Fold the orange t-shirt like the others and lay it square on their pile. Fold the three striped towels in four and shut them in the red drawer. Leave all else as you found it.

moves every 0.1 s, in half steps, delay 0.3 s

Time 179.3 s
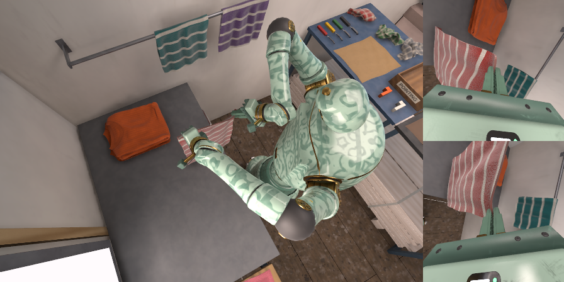C568 R523694358437570534439428534003e560638408 L475694335457570558459428556003e547632256

R517536469489512482500 L517536467484504489500e494510491
R517536469489510484500 L517534467484502489500e494510491
R519534466489510484500 L517534469482502489500e493510493
R519534466489512484500 L519532468482504489500
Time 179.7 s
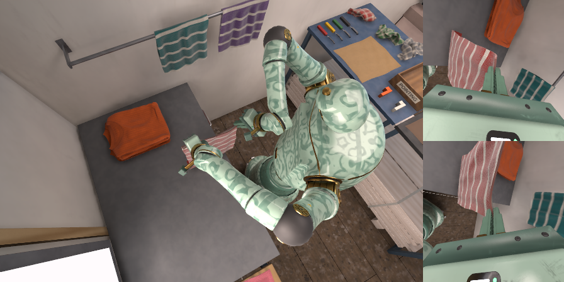C568 R527702351449580533434440545003e556641402 L478702328466580550455440566003e546634253

R519536468487512484500 L519536466484504489500
R517534469485510484500 L517536467484504489500e491510495
R517534467485510484500 L517534469482504489500e489512496
R517534469486512486500 L517532471482504489500e490512500
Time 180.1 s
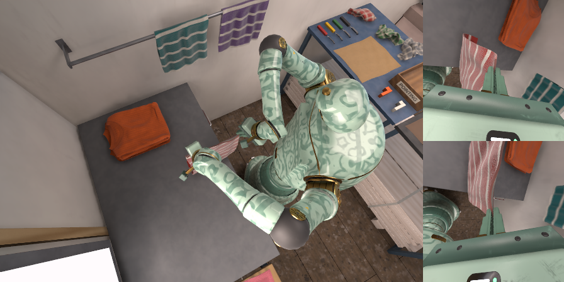C568 R530710344462588530432452555003e553645397 L482709320473588540452452574003e545636252

R515532469484512487500 L517532471482504489500e490510502
R515532469484512487500e477540498 L517532469482502489500e490510502
R517532469484510487500e475548498 L515532469482502489500e488510504
R517532469486510486500e479546497 L517534469482504489500e488512504
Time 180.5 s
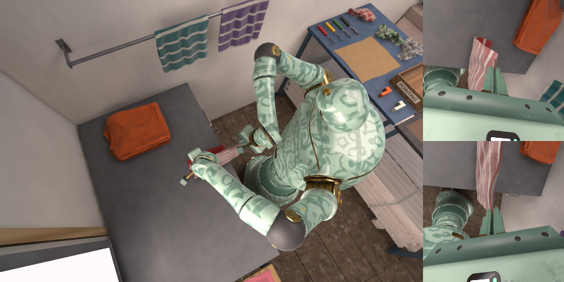C568 R534718337474594523432466565003e549651394 L485717314482594529451466580003e543639251

R515532469486512486500 L517532469482504489500e488512504
R517532469484512487500 L517532469482504489500e488514502
R519532468483510485500 L517532469482504491500e486514502
R519532466485510484500 L517532467482504491500e487514504
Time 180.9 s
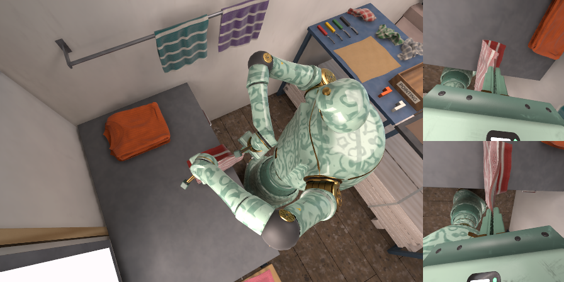C568 R537725330486598514435480573003e545661393 L489724307490598517451481585003e541641251

R519534466486512486500 L519534466482504489500e486516502
R518536464484512489500 L518536464482504489500e486518502
R518534464482510489500 L518534464480502489500e486518502
R520536464480508489500 L520536464480502489500e486520500
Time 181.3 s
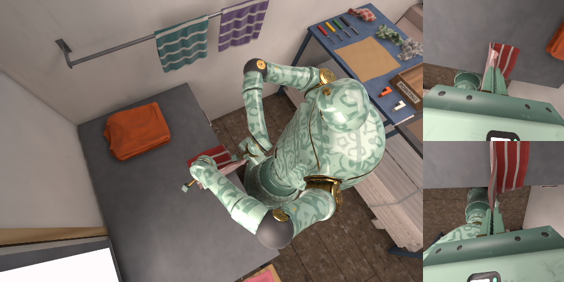C568 R540732323497600504440496580003e542669392 L492731300498600504452496588003e538644252

R520536462480508489500 L520536464480502491500e484522503
R520536462480510489500 L520536462480502491500e486522500
R520536462480510489500 L520536460480502491500e486524498
R520536462480508489500 L522538460480502489500e485528496
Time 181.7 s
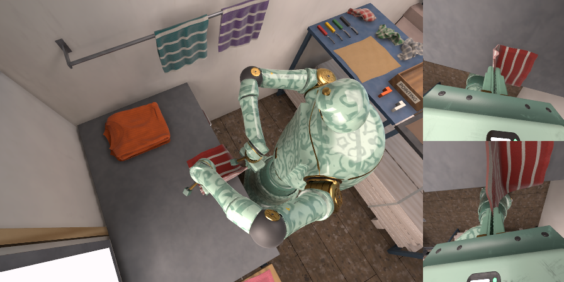C568 R544740315505599490446511584003e540680392 L496739292506599490454512588003e535649252

R522538460482508489500 L522538460480502489500e486528498
R521538458482510489500 L522540460480502489500e486530498
R518532464482508491500 L518534464484502490500e486526502
R511518480 L511518480491502495500e494514499
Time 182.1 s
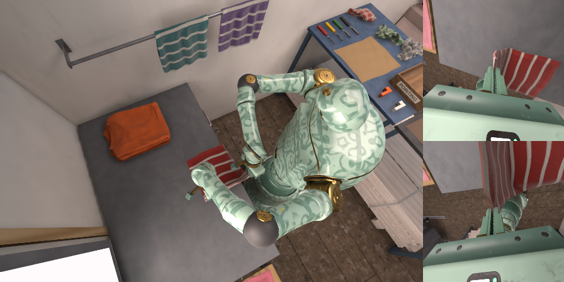C568 R548749307512596476454527584003e540691391 L500748283512596476457527586003e531655251

R505504495496502499500
hold
hold
hold
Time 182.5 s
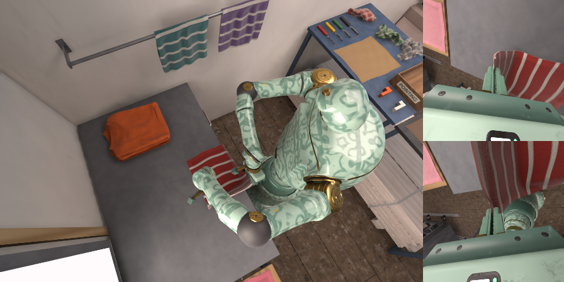C568 R551754300516593466459537583003e540698391 L503754277517593467460537584003e530659251

R500500500
hold
hold
hold
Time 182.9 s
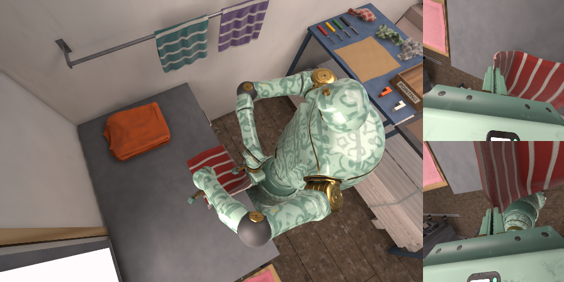C568 R551754301516593466460537583003e540698391 L503753277516593467460537584003e530659251

hold
hold
hold
hold
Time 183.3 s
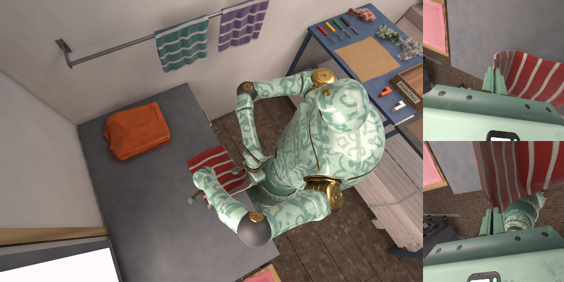C568 R551754301516593466460537583003e540698391 L503753277516593467460537584003e530658251

L500500498
L495500497
L493500497e499510492
L493498497e498512490
L493498495e498512490
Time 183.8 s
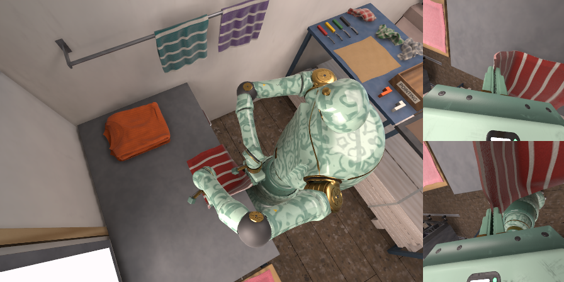C568 R551754301516593466460537583003e540698391 L503754277516593467460537584003e530659251

L502500502e500498502
hold
L502498502
hold
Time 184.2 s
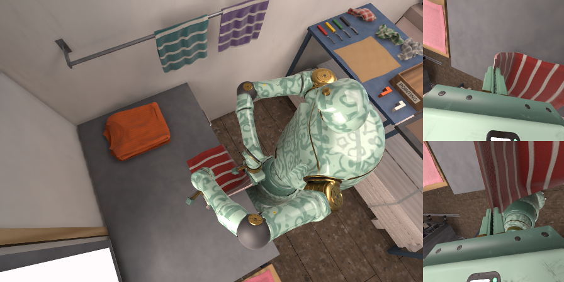C568 R551754301516593466460537583003e540698391 L501753277517593467459537584003e529660250

hold
hold
hold
hold
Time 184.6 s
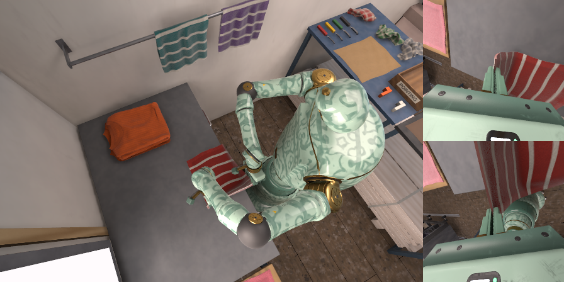C568 R551754301516593466460537583003e540698391 L502753277516593467460537584003e529660250

hold
hold
hold
hold
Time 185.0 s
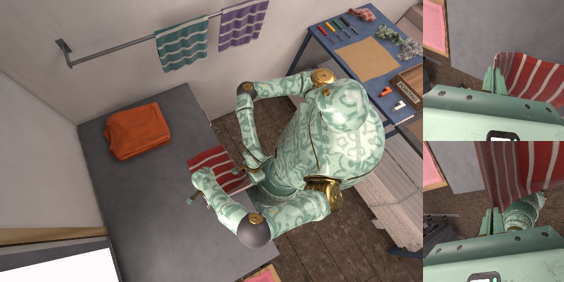C568 R551754301516593466460537583003e540698391 L502753277517593467460537584003e529660250

hold
hold
hold
hold
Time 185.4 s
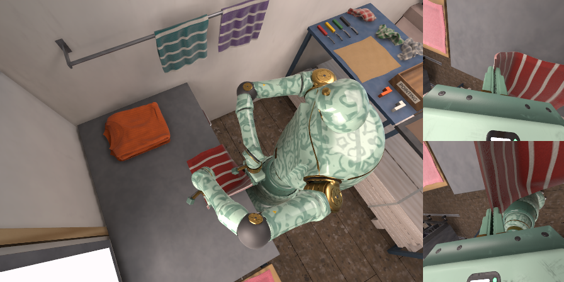C568 R551754301516593466460537583003e540698391 L502754277517593467460537584003e529660250

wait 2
R491478520511494506500 L493476519509500505500e507502481
R480458538520490513500 L482452538520498511500e515506459
R477448544525488514500 L477440544525496514500e517510455
R475448547525488514500 L477442544525496514500e514514461
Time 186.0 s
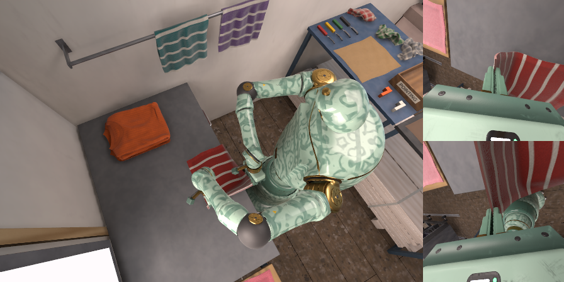C568 R551754301516593467459537584003e540696391 L502753277516593467459537584003e530660249

R473448547527488514500 L477444544525496514500e513508469
R475448547527488514500 L477444544524496512500e513498480
R477448544525488516500 L477444544526498512500
R477448544525486516500 L479446544527498514500
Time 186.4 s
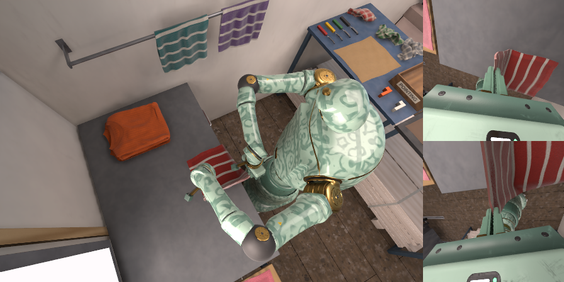C568 R546743311508599485449517584003e540680391 L497741287507599485455517588003e533662240

R477448542523486518500 L479446542525496514500
R478448540521486519500 L478446540523494514500
R478446540521486519500 L479446542525496514500
R478446540521486519500 L478446540525496516500
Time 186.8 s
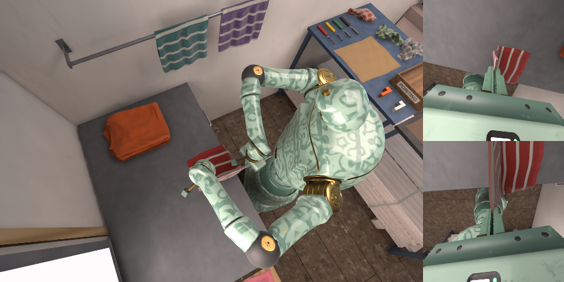C568 R540732320497600503440496580003e543667390 L492729296498600503452496588003e535661237

R478448540521486519500 L478446538525496514500
R478448540521486519500 L478448540525496514500
R477448542521486519500 L477448542525496514500
R475448545521486519500e520464513 L475448545525496514500
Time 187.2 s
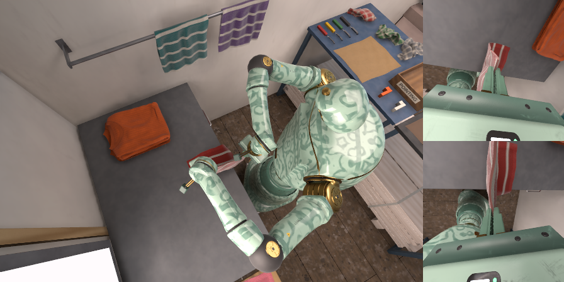C568 R536720329482597517434476571003e548655391 L487718305487597520451476584003e537661235

R474448549520486521500e518470523 L472448551523496514500
R469448556518486521500 L469450558523494516500
R464450565516486524500 L466452565523494516500
R463452569516486524500 L463450567523496516500
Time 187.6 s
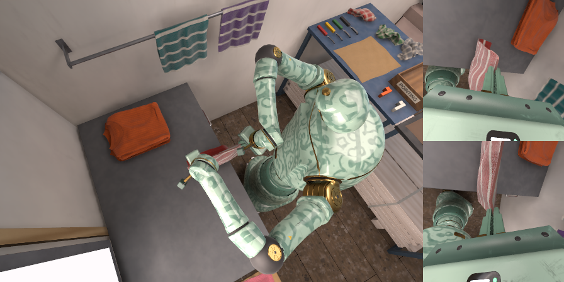C568 R531709338467590528432456559003e552647395 L482707314477590537452457576003e536661236

R465450567516484524500 L463450567523496516500e485494531
R468448560516486522500 L466450563525496516500
R473448547516486522500 L474446549525494518500
R479446534516486524500e516490534 L481444532523494518500
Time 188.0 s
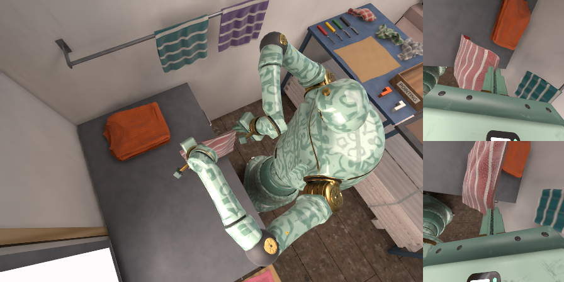C568 R522697354446577534436437543003e556642406 L473695330465578551456438565003e533660242

R490440512514486524500e514488512 L489438510523496516500
R497440494512486522500 L495440495521496515500
R500460490509490515500 L500460490514496510500
L501486496
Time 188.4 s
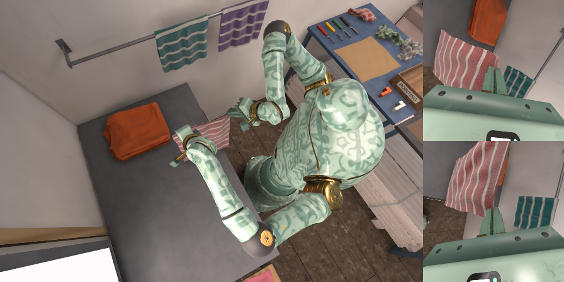C568 R517687362433565535442424531003e560640413 L469685338455565561461424553003e532660243

hold
hold
hold
hold
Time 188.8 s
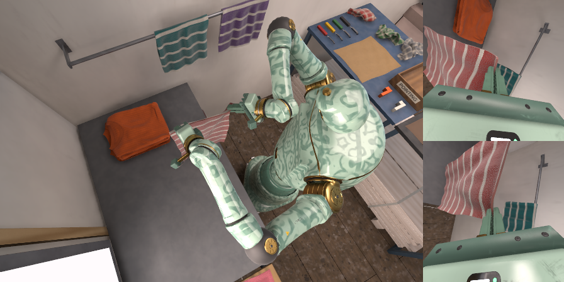C568 R517680360426557534448418524003e561638413 L468678336450558565465418546003e533660241

R504500497 L502498498
hold
hold
hold
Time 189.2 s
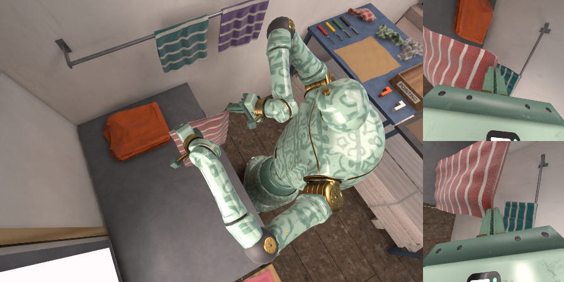C568 R517681360426558534448418524003e561638412 L468678337450558565465418546003e533660241

R512516486497504492500 L510514484493502495500
R517532471491508485500 L517532469486502490500
R520538462491510483500 L518540461484502489500
R520538462491510481500 L518540462484502489500
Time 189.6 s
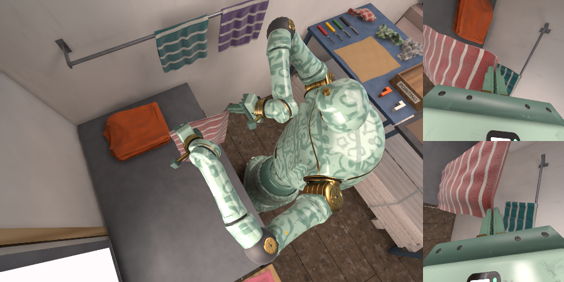C568 R517681360426558534447419524003e561638411 L469679336451558564464419546003e534660240

R520538464489510482500 L518540464484504489500
R519538466489510482500 L519538466482504487500
R519538466489510484500e483518472 L518538464482504487500
R518538464487510484500 L518536464482504489500
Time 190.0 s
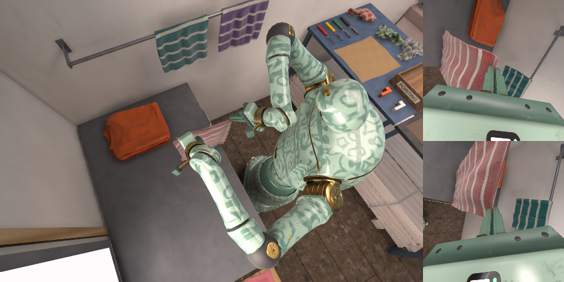C568 R521690352437570535439428534003e559638403 L472687328457569558459428556003e536661237

R518536464487510484500 L518536464484504489500
R518534464489510482500 L518534464484504489500
R519534466489512482500 L518534464482504489500
R519536466487512484500 L518534464482504489500
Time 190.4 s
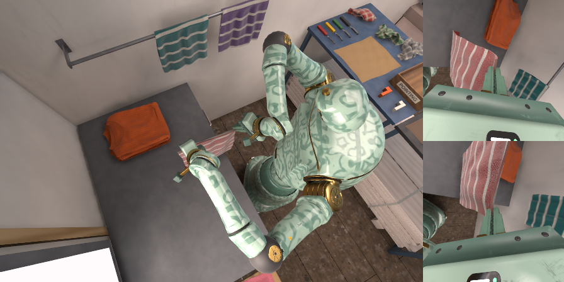C568 R525698344449579533434439545003e556642396 L476695321465580550455439566003e537661235

R519534466487510484500 L517534467482502489500
R519534466487510484500 L517534469482502487500
R519534466487512484500 L517534469482504489500
R517534469486512486500e482530491 L517534469482504489500
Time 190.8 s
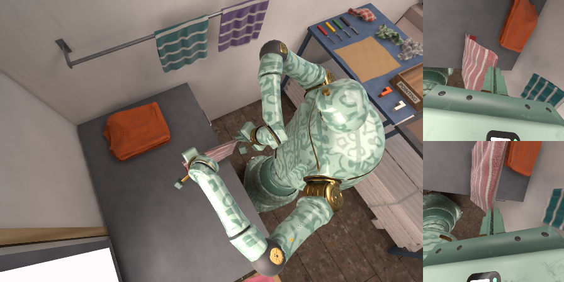C568 R529706337462588529432452555003e553646391 L480703313474588540453452574003e538661233

R517532469484510487500e481534493 L519534466482504489500
R517532469484510487500e483532495 L517530469482504491500
R517532469486512486500e485532492 L517530469482502491500
R517532469486512486500 L517532469482502489500
